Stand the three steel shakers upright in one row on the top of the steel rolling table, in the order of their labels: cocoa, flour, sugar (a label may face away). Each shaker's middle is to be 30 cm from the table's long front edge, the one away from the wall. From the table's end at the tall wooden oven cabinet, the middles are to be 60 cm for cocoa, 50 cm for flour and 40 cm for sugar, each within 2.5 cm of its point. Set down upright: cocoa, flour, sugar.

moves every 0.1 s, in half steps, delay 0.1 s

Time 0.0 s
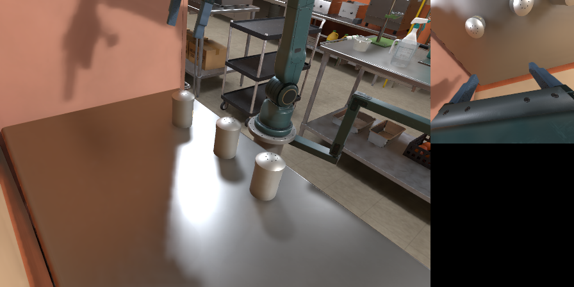C536 R487549424479596482556497417110

hold
R500506504498510498500
R501516512494524494500
R501526520487542491500
R504534526483556487500
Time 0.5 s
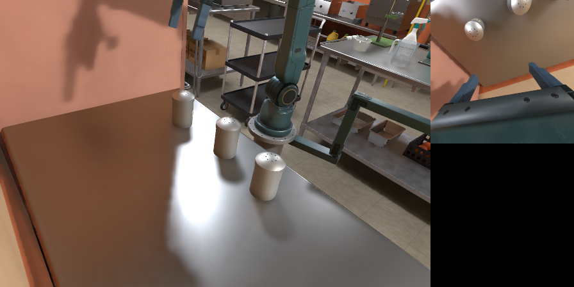C536 R487551425479596482547494412110

R504538530483564485500
R502540532483568483500
R502540530483568483500
R502540530483566483500
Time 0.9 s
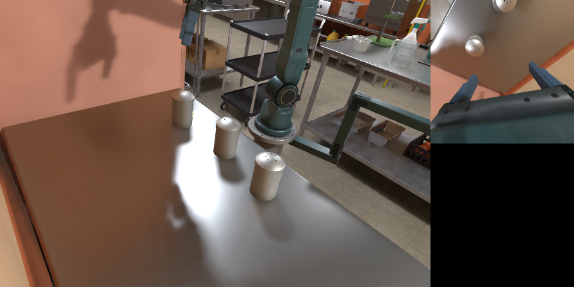C536 R488558431481596479506480402110

R504542530483566481500
R502542530483566481500
R502542530485568481500
R502540530485566481500
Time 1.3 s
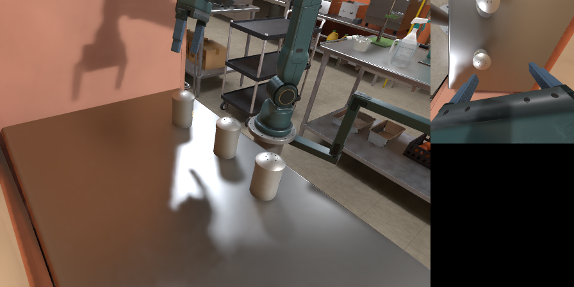C536 R488567436483596476461471413110

R504542530485568481500
R502542530485566479500
R502542528485566479500
R502542528485566479500
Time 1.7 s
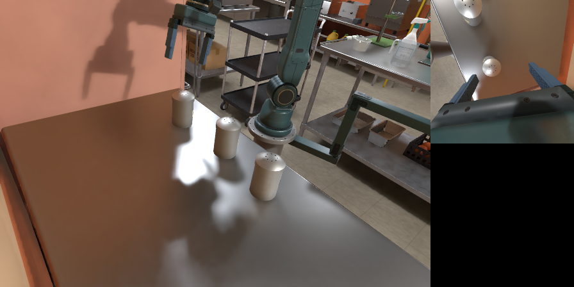C536 R488575442484595474423471442110

R504544526487566479500
R502544528487568477500
R502544526487566477500
R502544524487566477500
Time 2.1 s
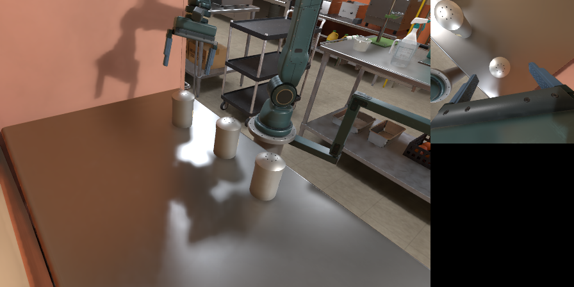C536 R489583447486595471403481484110

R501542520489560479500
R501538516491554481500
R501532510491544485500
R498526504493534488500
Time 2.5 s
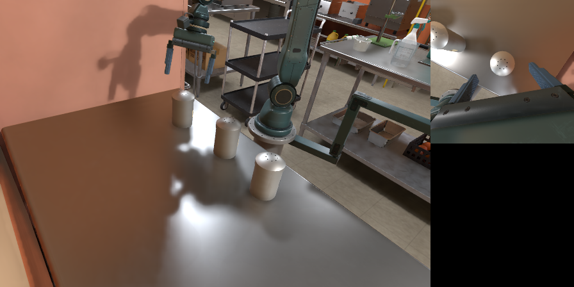C536 R489591451487594469403495524110

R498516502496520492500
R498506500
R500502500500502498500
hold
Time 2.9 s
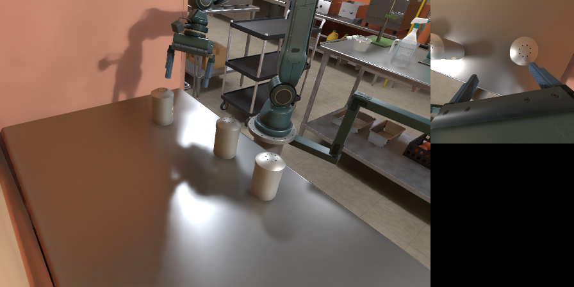C536 R489594451488594468407500536110

hold
hold
R478500501
R456500503
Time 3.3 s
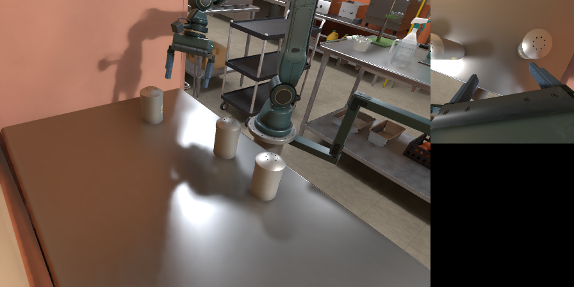C536 R489594451488594468407500536110

R436502504498500502500
R434502506
R442502506
R456500505500502500500
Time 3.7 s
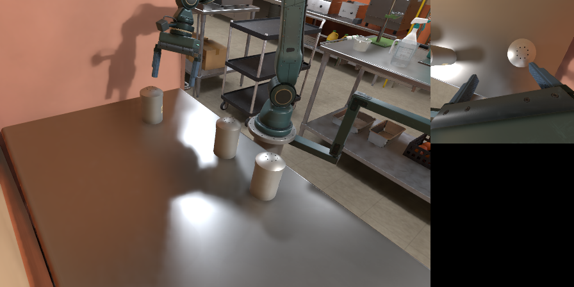C536 R477594452487594467407500536110

R476500502
R490500501
hold
hold
